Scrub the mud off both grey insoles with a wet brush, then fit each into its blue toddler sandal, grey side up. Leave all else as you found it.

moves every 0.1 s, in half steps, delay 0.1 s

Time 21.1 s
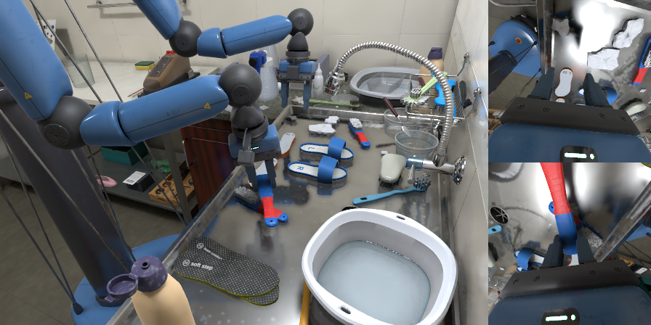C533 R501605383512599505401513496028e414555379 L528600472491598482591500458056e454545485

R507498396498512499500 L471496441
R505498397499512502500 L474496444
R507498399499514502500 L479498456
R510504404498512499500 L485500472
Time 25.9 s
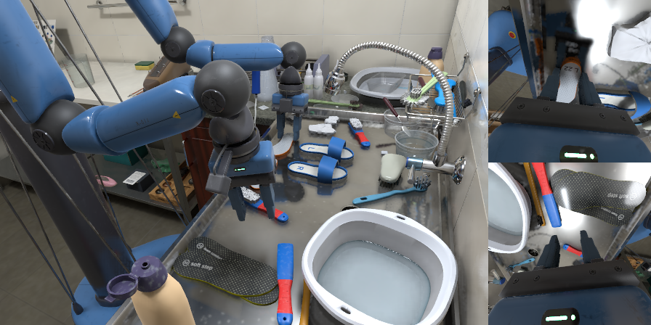C533 R497594352513599503401512512041e415555374 L522618458491598482590500457038e449548480

L500460497500494500500
L499462492500476500500
L497472487500456500500
L497484485502446501500
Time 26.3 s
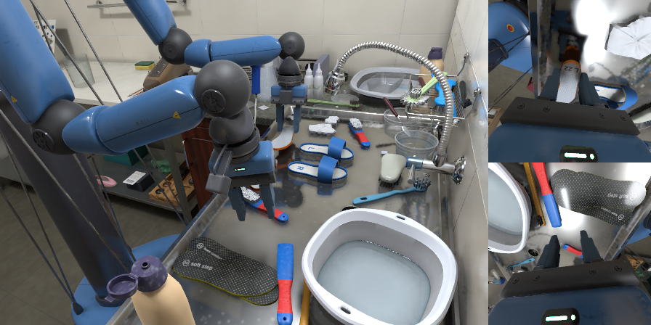C533 R497594352513599503401512512041e415555374 L522611457494598482595500469038e447549480

L499494483502444501500
L501500483502444501500
L500502484502444501500
L500500484502444501500
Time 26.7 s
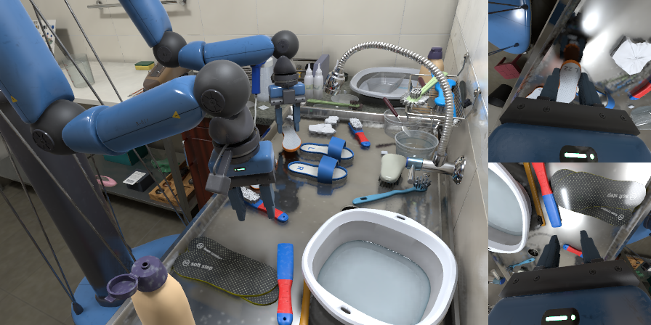C533 R497594352513599503401512512041e415555374 L522609453501598482599501511038e443550480

L497500485502444501500
L497500485502444501500
L499500486502444501500
L499498486501442498500
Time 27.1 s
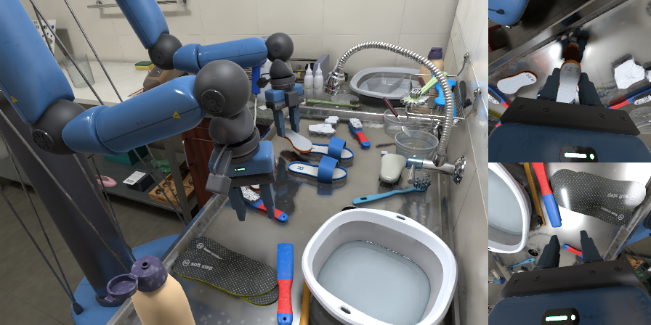C533 R497594352513599503401512512041e415555374 L521610450507599484588502547038e440551479

L497500485501444498500
L497500487502446501500
L499500489502450501500
L499500489502462501500
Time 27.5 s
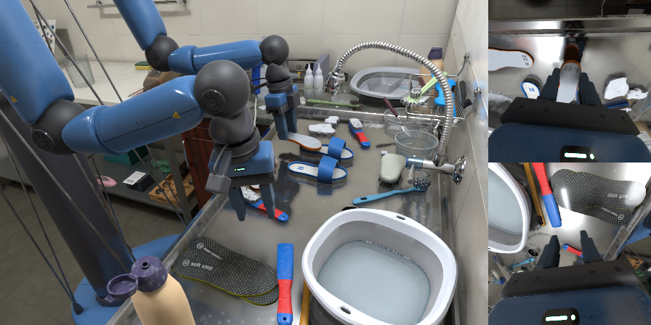C533 R497594352513599503401512512041e415555374 L521609447513599491557501582038e437552477

L498500493500474500500
L500498497500486500500
hold
hold
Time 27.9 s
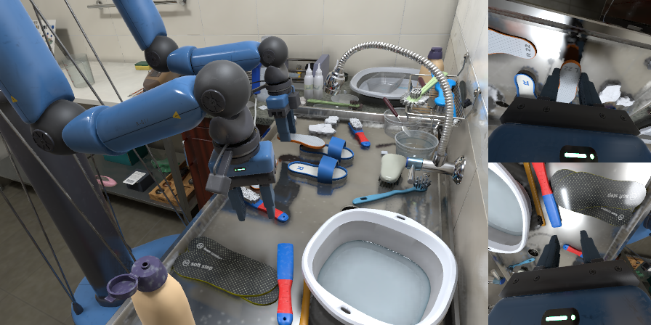C533 R497594352513599503401512512041e415555374 L521609445514599493542500591038e437552476

hold
L514500493500500503500
L531502485502500504500
L544500479502500504500
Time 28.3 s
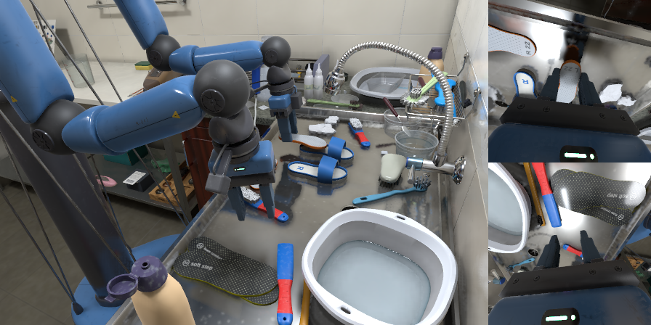C533 R496594352513599503401512512041e415555374 L523610444512599494542501591038e439551476

L546502479503500505500
L542502481
L534502484503500503500
L523506488
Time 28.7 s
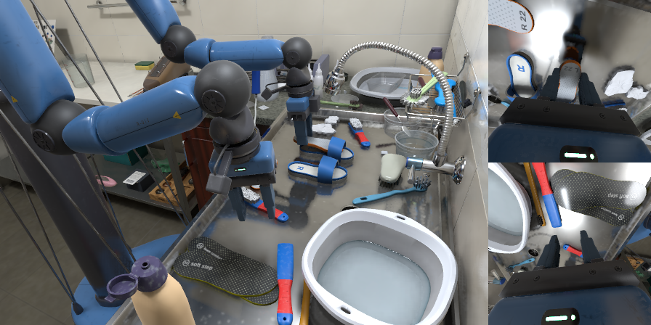C533 R497594352513599503401512512041e415555374 L532610440509600496542500591038e451545471

L516506493
L514506493
L514502493498500499500
L508506496497500495500
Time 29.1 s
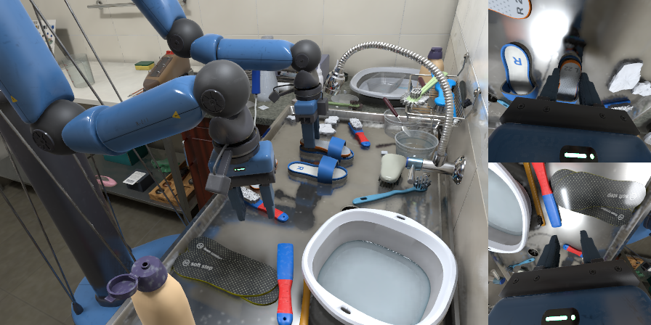C533 R497594352513599503401512512041e415555374 L536612438509600496542500591038e457542468

L504508498495500491500
L500510500495500491500
L499508502495500491500
L499504502
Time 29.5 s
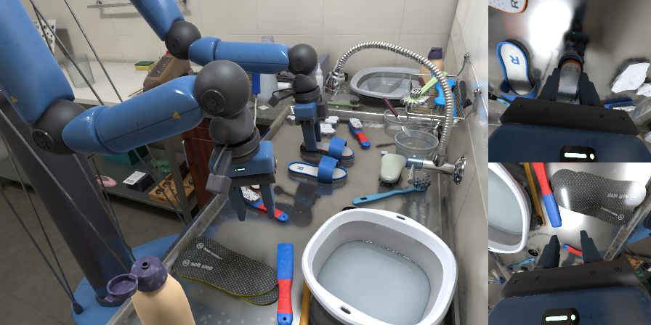C533 R497594352513599503401512512041e415555374 L537614438515599493542500591038e455543469

hold
hold
L500500500500500500518
hold
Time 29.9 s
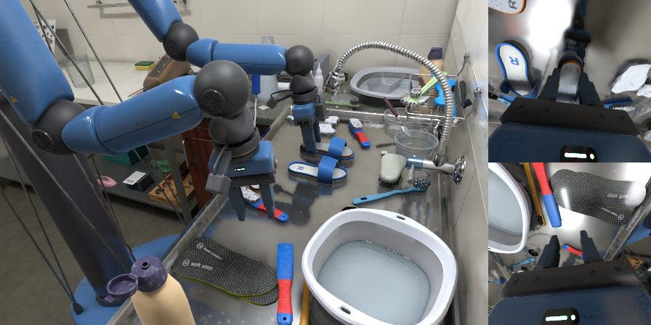C533 R497594352513599503401512512041e415555374 L537614438516598492542500591038e453544470

hold
hold
L499496502
L489482504
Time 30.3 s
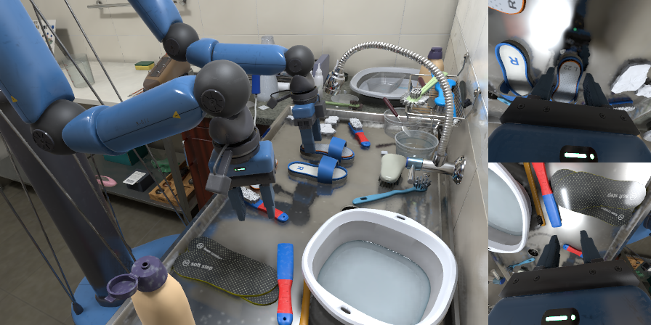C533 R497594352513599503401512512041e415555374 L537614438516598492542500591056e453544470

L476470506500506500500
L464470499500526500500
L458476491500544500500
L460488485500554500500
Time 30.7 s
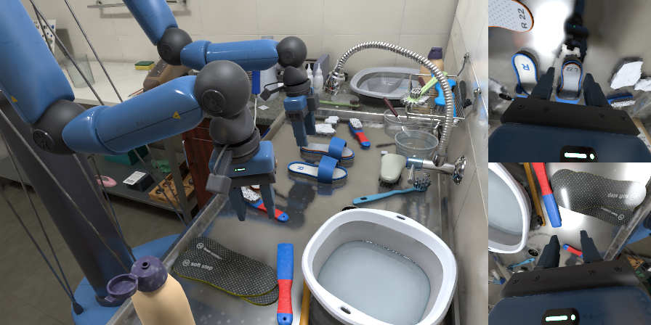C533 R497594352513599503401512512041e415555374 L531608438515598490554500584056e448547472

L464496480500556500500
L466498479499556502500
L466500482499558502500
L464498480498558499500
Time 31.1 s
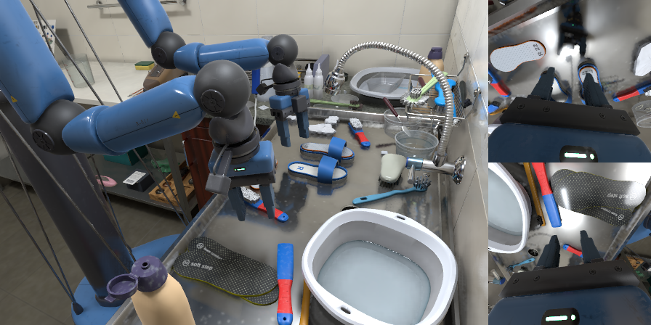C533 R497594352513599503401512512041e415555374 L523607434509598484584501554056e443549473

L464498480498556499500
L463498482500556500500
L466498482500556500500
L466498482499556502500
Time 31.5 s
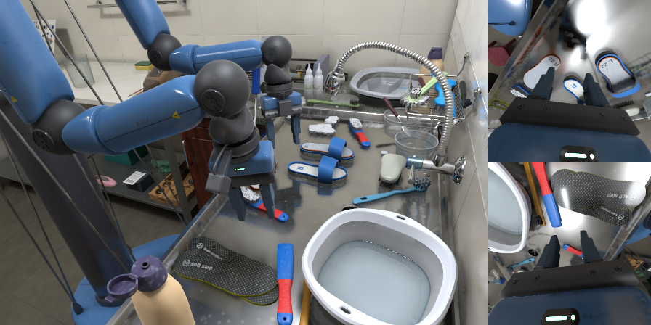C533 R497594352513599503401512512041e415555374 L516607430503598481598500519056e441550473

L466498482499558502500
L466498484500554500500
L468498486500550500500
L473498488498538499500
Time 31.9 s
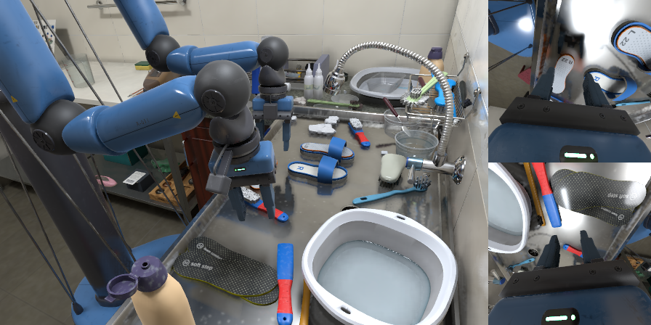C533 R497594352513599503401512512041e415555374 L508607426494598481596500471056e440551472

L484498491500526500500
L493500496500514500500
hold
hold
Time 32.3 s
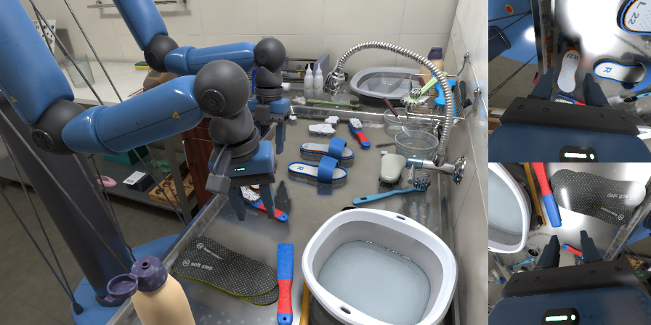C533 R497594352513599503401512512041e415555374 L505606424491598482589500455056e439551471

hold
L500518500
L500536500
L500540500
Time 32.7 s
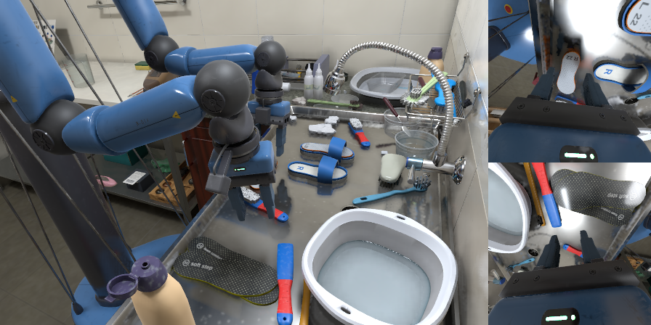C533 R497594352513599503401512512041e415555374 L505609424491598482589500455056e439551471

L500536500
L500530500
L500520500
L500510500
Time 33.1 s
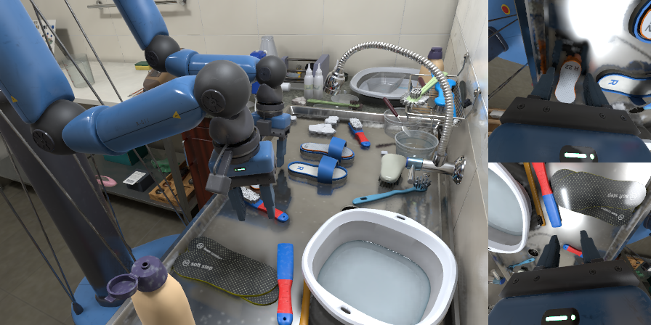C533 R497594352513599503401512512041e415555374 L505617424491598482590500455056e439551471

hold
hold
hold
L499498502500500500496
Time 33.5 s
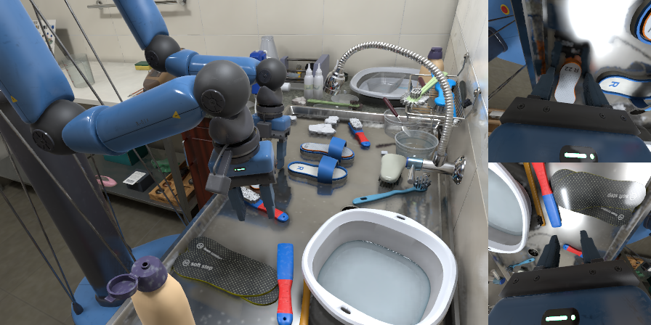C533 R497594352513599503401512512041e415555374 L505618424491598482590500455056e439550471

hold
L500500500
hold
L498500499500500500496
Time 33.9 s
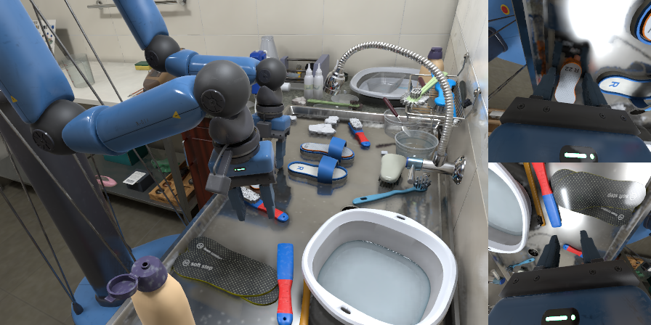C533 R497594352513599503401512512041e415555374 L505618425491598482590500455052e439550471

hold
L500500500500500500496
hold
L500498500500500500496
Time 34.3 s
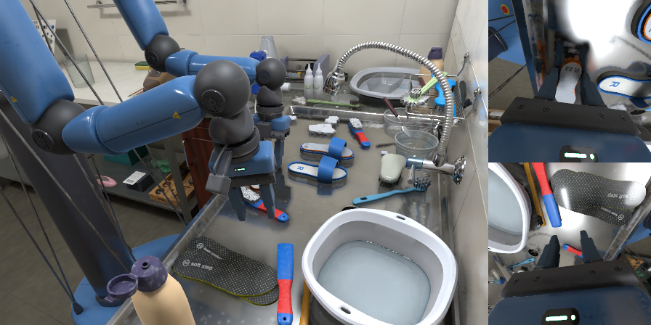C533 R497594352513599503401512512041e415555374 L505618424491598482590500455044e439550471

hold
L500500500500500500496
hold
L500500500500500500496
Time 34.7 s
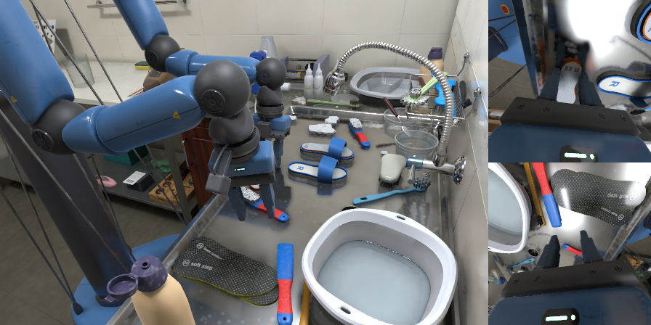C533 R497594352513599503401512512041e415555374 L505618424491598482590500455038e439550471

hold
L500488500500500500496
L500468500500498500500
L500460500500486500500
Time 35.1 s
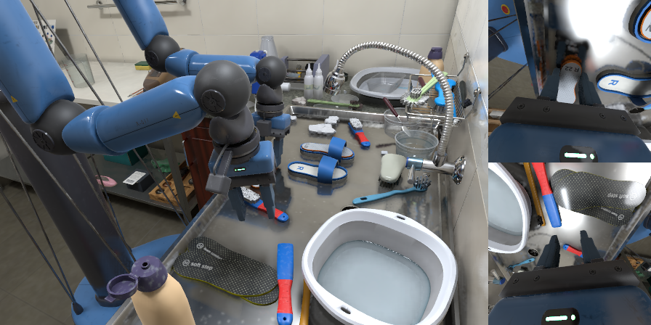C533 R497594352513599503401512512041e415555374 L505617424491598482590500455038e439551471

L503466497502466501500
L505478497502452501500
L505490497502446501500
L505498497502444501500
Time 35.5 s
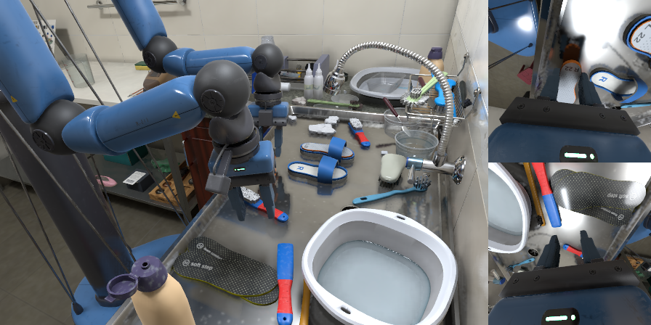C533 R497594352513599503401512512041e415555374 L506609424496598481598501482038e438551472

L508500496502444501500
L507500498503444500500
L505500497503444500500
L504500498502444501500
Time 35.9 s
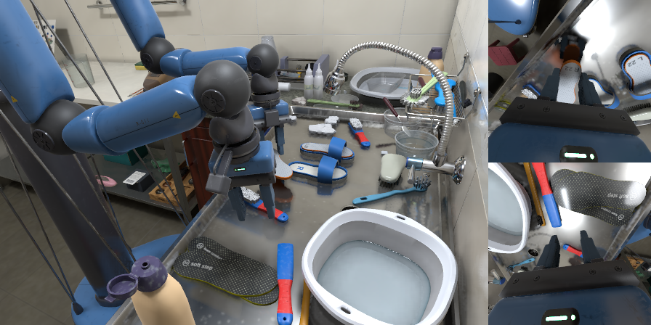C533 R497594352513599503401512512041e415555374 L507609423503598483597501525038e436552472

L507500498502444501500
L507500498503444500500
L507498498503444500500
L504498498500444500500
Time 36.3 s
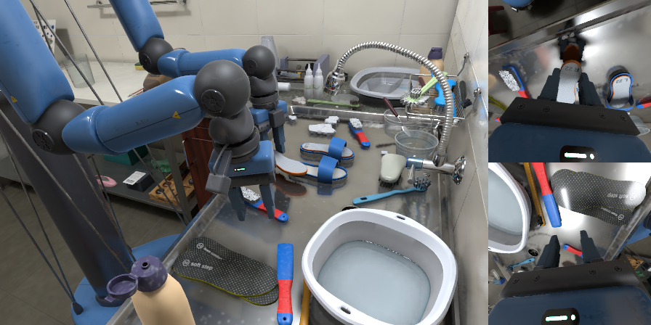C533 R497594352513599503401512512041e415555374 L509609423509599487577501563038e435552472

L504500498500446500500
L503500500502456501500
L503500500502468501500
L500500500500482500500
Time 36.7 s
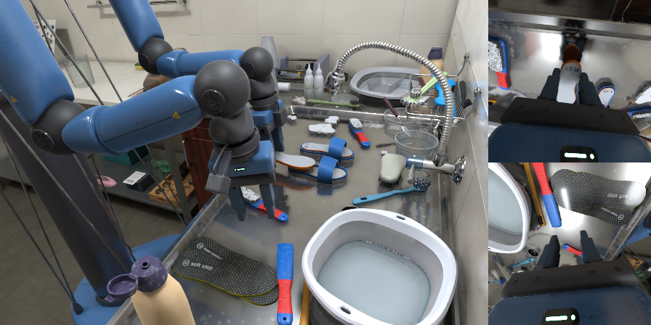C533 R497594352513599503401512512041e415555374 L510609422513599492549500587038e435552470

L500500500500492500500
hold
hold
hold
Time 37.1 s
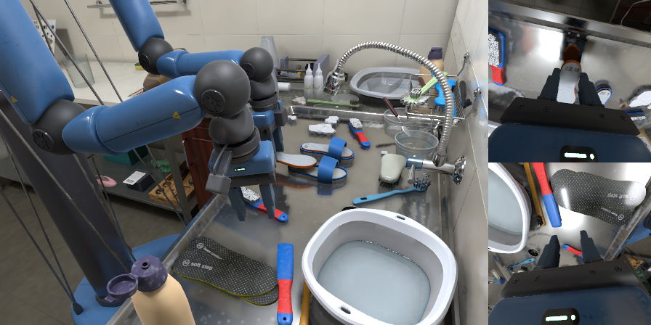C533 R497594352513599503401512512041e415555374 L510609422513599493544500590038e435552470

L516500493502500501500
L533500486503500503500
L542498481502502504500
L546500479502502504500
